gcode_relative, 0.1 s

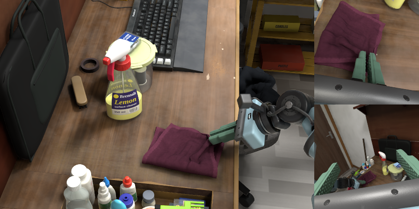R 409 -59 506, 16 99 -7, 99 -16 -2, 110. L 333 364 36, 67 38 -64, 48 -88 -2, 6. Camera -31 969 852, 47 -52 -71, -74 -67 0

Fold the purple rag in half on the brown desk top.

T2 G91 G1 X1.0 Y-0.8 Z-0.2 A0.0 B0.0 C0.0 S31.6
